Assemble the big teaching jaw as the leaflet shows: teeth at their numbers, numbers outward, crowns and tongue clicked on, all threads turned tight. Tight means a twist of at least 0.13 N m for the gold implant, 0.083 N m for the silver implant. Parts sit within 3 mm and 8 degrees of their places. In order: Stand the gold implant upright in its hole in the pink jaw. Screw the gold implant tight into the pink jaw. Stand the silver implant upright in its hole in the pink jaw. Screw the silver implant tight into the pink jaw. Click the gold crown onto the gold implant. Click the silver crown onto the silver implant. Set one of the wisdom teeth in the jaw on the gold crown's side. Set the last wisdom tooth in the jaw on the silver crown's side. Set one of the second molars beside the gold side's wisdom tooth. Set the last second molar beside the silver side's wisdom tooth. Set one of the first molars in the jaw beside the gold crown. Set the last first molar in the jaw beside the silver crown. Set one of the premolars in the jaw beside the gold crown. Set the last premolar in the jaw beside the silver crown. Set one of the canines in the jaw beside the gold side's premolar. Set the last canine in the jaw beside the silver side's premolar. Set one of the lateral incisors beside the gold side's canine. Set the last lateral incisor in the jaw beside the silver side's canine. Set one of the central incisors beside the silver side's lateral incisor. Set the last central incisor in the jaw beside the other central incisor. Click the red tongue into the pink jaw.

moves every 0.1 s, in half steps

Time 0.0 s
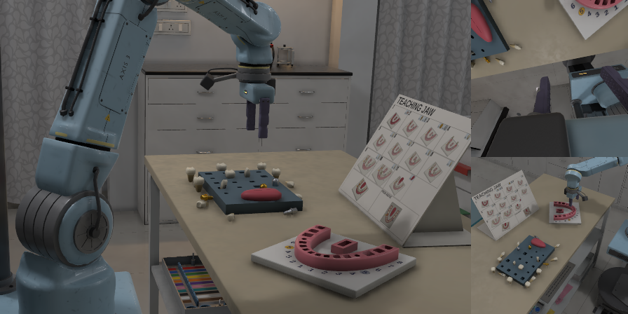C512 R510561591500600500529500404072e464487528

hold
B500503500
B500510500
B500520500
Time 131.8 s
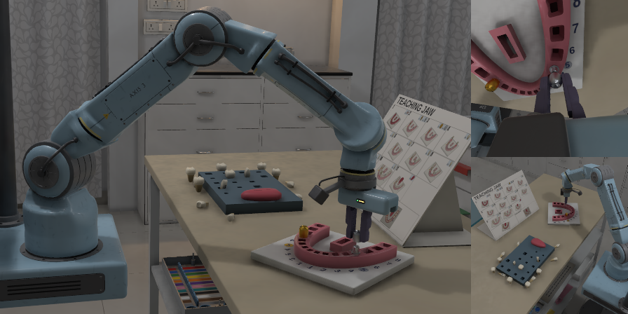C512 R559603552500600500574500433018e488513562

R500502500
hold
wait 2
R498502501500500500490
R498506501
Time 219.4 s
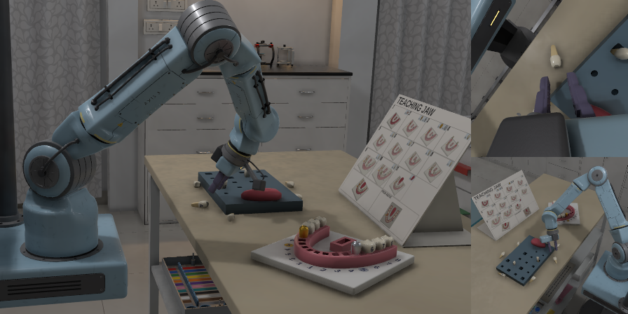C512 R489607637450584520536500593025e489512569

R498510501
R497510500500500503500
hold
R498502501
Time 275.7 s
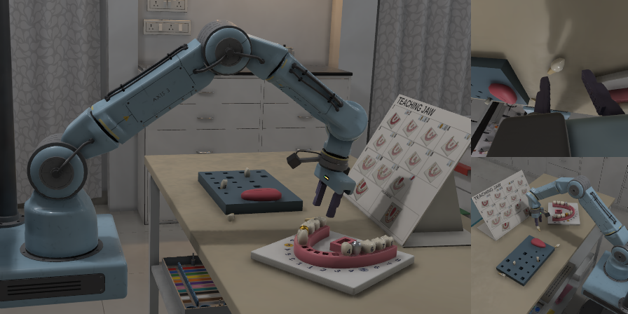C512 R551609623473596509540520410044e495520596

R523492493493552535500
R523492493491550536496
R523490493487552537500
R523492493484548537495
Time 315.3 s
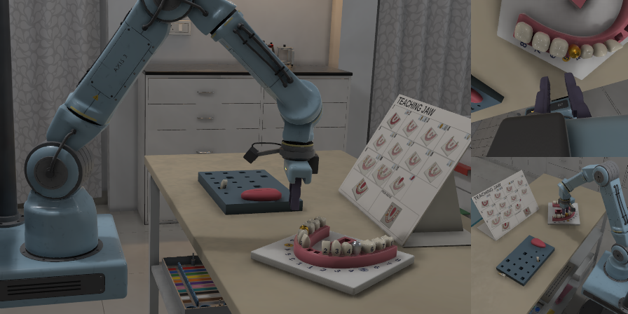C512 R531597584498600500507500400022e470495581

R456498606498478504500
R458498602500480503500
R458498599500480503500
R456498603500480503500
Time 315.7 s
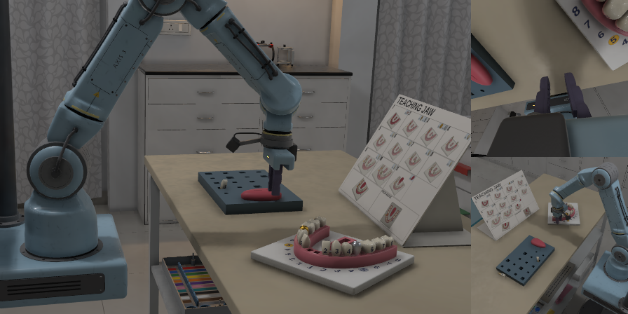C512 R522596606496600498523499403022e465492590

R456498606498478504500
R456498603500478506500
R457498604501480504500
R459498600500480503500
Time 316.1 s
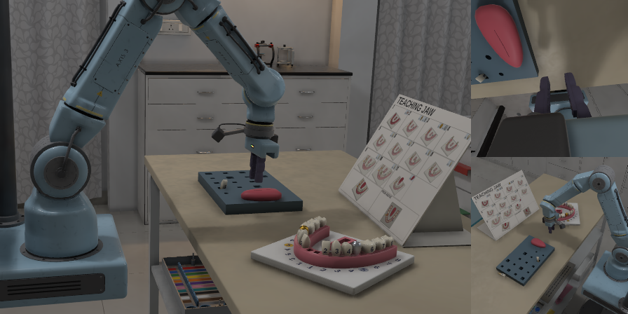C512 R512596628493600497538499408022e462492598

R458498602500480503500
R458500602501480504503e503508534
R456498603501478504503
R458498599501480504500
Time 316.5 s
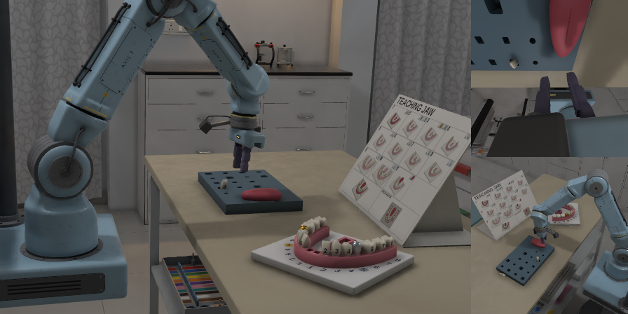C512 R502595651491599495552501415025e462493607

R460504592501482504500
R467510578500484503500
R474514559500488503500
R481516540501492502500
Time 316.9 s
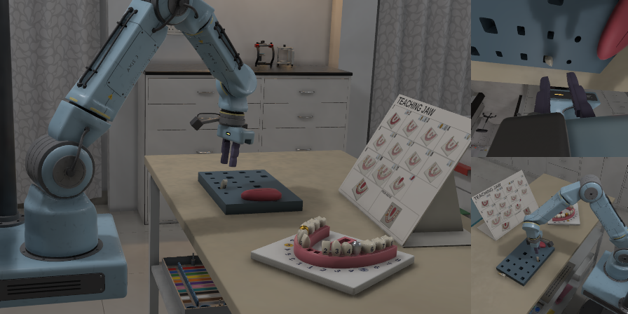C512 R495598666489599494561502421025e463497616

R491516518
R497514505
R498508501500500500500
hold
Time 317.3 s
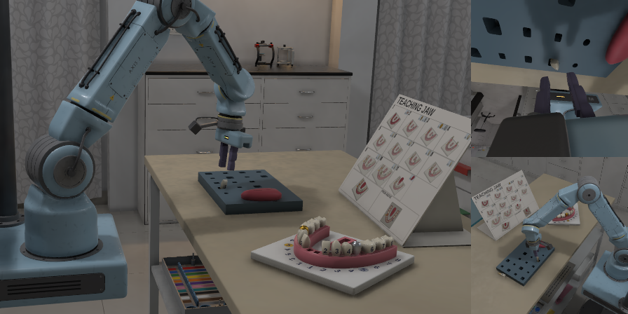C512 R494600667489599494562502422025e463498618

hold
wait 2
R500504500
R499512498
R499522498
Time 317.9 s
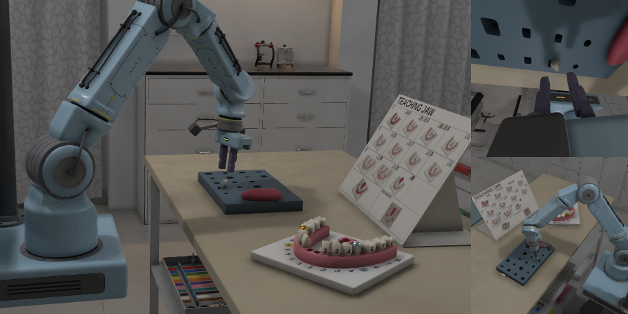C512 R494602667490599494562502422025e464499618

R497528500498502501500
R497530500
R496530498500502500500
R497528497
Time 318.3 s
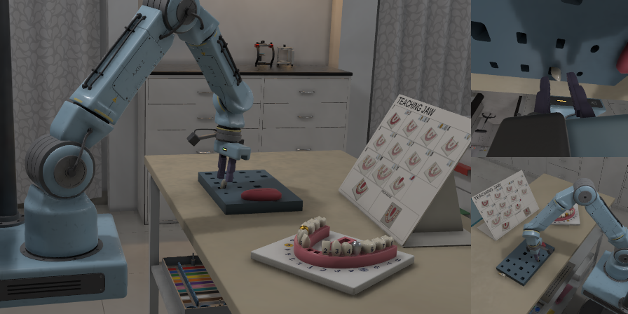C512 R494608667489599494561502421025e466501621

R497524497
R499518498
R499510498
R500506497
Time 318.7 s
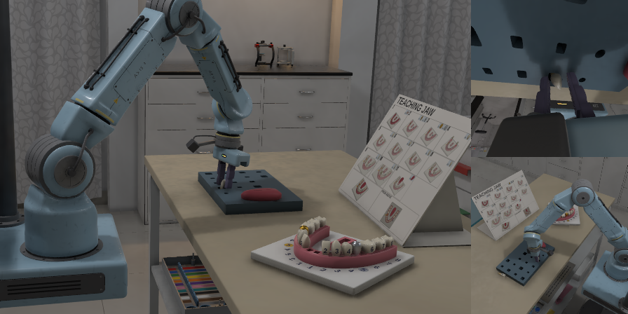C512 R493612667489599494561502421025e468503622

hold
R502500499
R502500499500500500486
hold
hold
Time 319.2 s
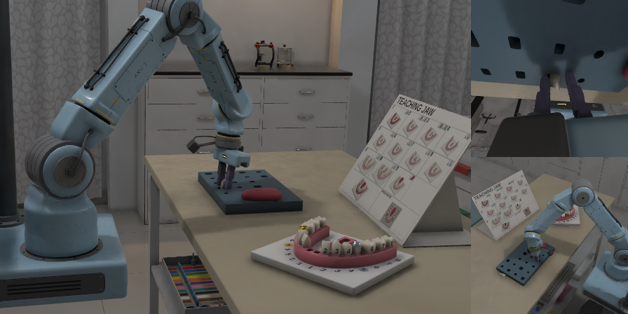C512 R494612666489599494561502421019e468503622

hold
R500500500500500500493
hold
hold
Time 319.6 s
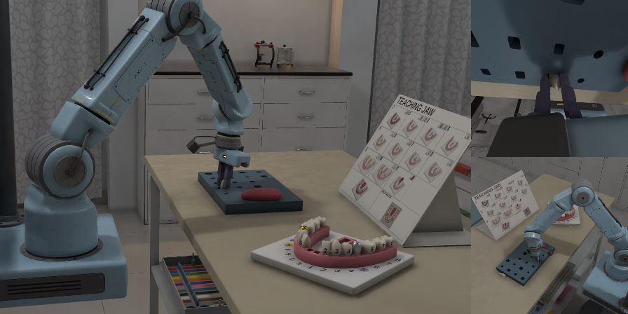C512 R494612666489599494561502421015e468503622

R500500500500500500504
hold
hold
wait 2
R500492500
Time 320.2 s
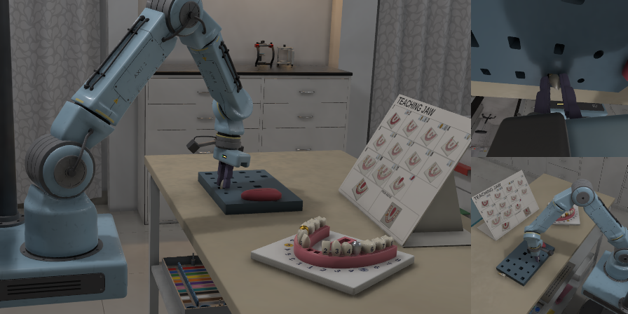C512 R494612666489599494561502421015e468503622

R500482500
R500466500
R500454500
R502442496500502500500
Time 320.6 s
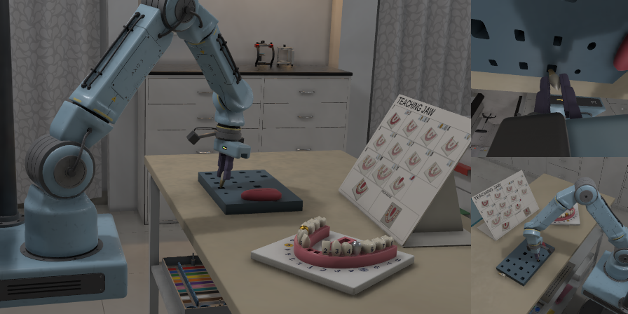C512 R494605666489599494561502421015e465500619

R505438488500504500500
R513446468499512498500
R520458449499520498500
R530472427499528498500
